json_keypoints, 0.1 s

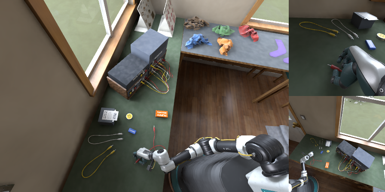R 518 -380 14, 45 21 -87, 42 -91 0, 11, tips 17 28 107, 17 66 108, 6 43 74, -10 40 66, -21 39 60. Base. Camera 526 -331 1054, -22 -43 -88, -91 41 3
{"arm": {"points": [463.8, -405.5, 118.1, 511.4, -365.9, 14.1, 524.5, -394.2, 14.0], "thumb": [17.1, 28.3, 106.5], "index": [17.3, 65.5, 108.2], "middle": [6.3, 43.3, 74.0], "ring": [-9.8, 40.2, 65.8], "little": [-21.5, 38.6, 59.7]}, "base": [0.0, 0.0, 0.000]}

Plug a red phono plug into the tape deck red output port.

{"arm": {"points": [463.2, -405.9, 104.2, 511.0, -366.6, 0.3, 524.1, -394.8, 0.3], "thumb": [17.0, 28.3, 106.5], "index": [17.3, 65.2, 108.2], "middle": [6.3, 43.4, 74.3], "ring": [-9.9, 40.2, 65.4], "little": [-21.3, 38.6, 59.7]}, "base": [0.1, -0.2, 0.000]}
